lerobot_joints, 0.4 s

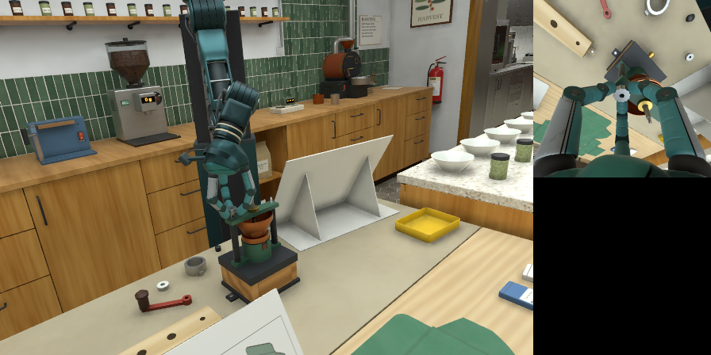R joints -11 20 99 -31 -93 -135, 517 27 1024, -1 0 -100, -73 69 0, 21, tips 0 -20 152, 16 9 152, -15 9 152. Torso joints 835. Base. Camera 1244 65 1334, -95 6 -32, 9 99 -8
{"j1.pos": -10.9, "j2.pos": 19.7, "j3.pos": 99.1, "j4.pos": -31.4, "j5.pos": -92.6, "j6.pos": -134.7, "grip.pos": 14, "thumb_x.pos": 0.0, "thumb_y.pos": -19.7, "thumb_z.pos": 151.7, "index_x.pos": 16.1, "index_y.pos": 9.3, "index_z.pos": 152.0, "middle_x.pos": -15.3, "middle_y.pos": 8.8, "middle_z.pos": 152.1, "t1.pos": 835.2, "forward.pos": 0.0, "left.pos": 0.0, "turn_left.pos": 0.0}

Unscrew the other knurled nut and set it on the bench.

{"j1.pos": -10.9, "j2.pos": 20.8, "j3.pos": 101.4, "j4.pos": -31.5, "j5.pos": -95.4, "j6.pos": -136.4, "grip.pos": 4, "thumb_x.pos": 0.0, "thumb_y.pos": -10.4, "thumb_z.pos": 147.9, "index_x.pos": 3.2, "index_y.pos": 1.9, "index_z.pos": 145.5, "middle_x.pos": -2.3, "middle_y.pos": 1.4, "middle_z.pos": 145.5, "t1.pos": 835.3, "forward.pos": 0.1, "left.pos": 0.0, "turn_left.pos": 0.0}
